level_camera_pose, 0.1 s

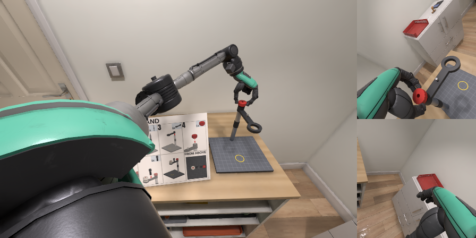R 470 205 -96, -1 100 0, 78 0 62, 96, tips 15 -12 123, 21 106 124, 4 106 125, -13 107 122, -28 104 102. L 281 326 533, -1 100 0, -95 -1 31, 31, tips 15 -23 125, 24 -69 125, 7 -69 125, -10 -42 56, -22 -42 51. Base. Head 52 36. Camera 592, -3 61 79, 100 4 0
R617551226499600500578500562096t500500500i500500500m500500500r500500500l500500500 L570582383499600500405499531031t500500500i500500500m500500500r500500500l500500500 B500500500 E500500

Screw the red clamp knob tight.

R617551226500600500578500562096 L570581383499600499401499488035t500502500i500498500m500498500
